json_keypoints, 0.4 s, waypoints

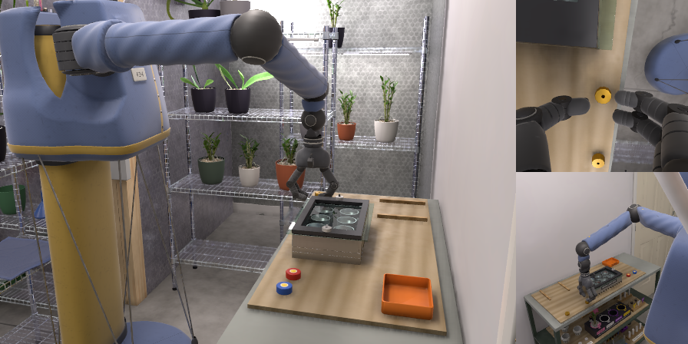R 710 -1 56, 0 0 -100, -100 5 0, 33, tips 0 -28 158, 15 27 160, -15 27 160. Base. Camera 870 -1510 551, -21 94 -26, 98 22 -1
{"arm": {"points": [710.1, -0.8, 175.7, 736.7, -2.3, 55.8, 684.2, 0.5, 55.6], "thumb": [0.0, -28.4, 158.3], "index": [15.2, 26.7, 160.3], "middle": [-15.2, 26.6, 159.8]}, "base": [0.0, 0.0, 0.000]}

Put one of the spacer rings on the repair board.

{"arm": {"points": [742.6, -36.6, 245.8, 769.1, -38.5, 125.8, 716.3, -35.8, 125.8], "thumb": [0.0, -29.2, 158.3], "index": [15.2, 26.6, 160.4], "middle": [-15.2, 26.9, 160.0]}, "base": [0.0, 0.2, 0.000]}
